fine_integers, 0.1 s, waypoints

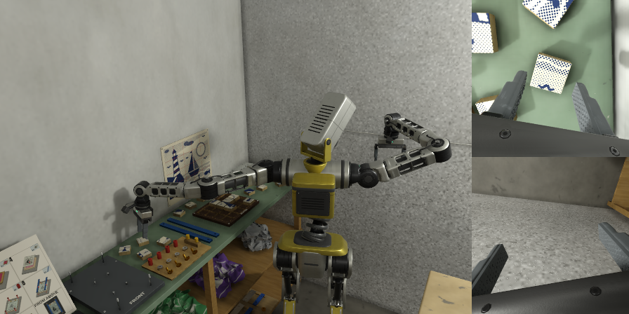R 313 -344 235, 0 0 -100, 0 100 0, 110. L -226 747 55, -11 10 -99, 68 74 0, 56. Base. Camera -1494 -64 920, 90 25 -35, 25 -97 -6
31340,-34406,23485,23,31413,-1,11000,-22617,74696,5545,-10895,-27945,-835,5588,0,0,0

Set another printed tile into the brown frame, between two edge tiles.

31341,-34388,23504,20,31415,-4,11000,-22788,74838,5529,-11058,-27857,-840,5588,-25,-5,6
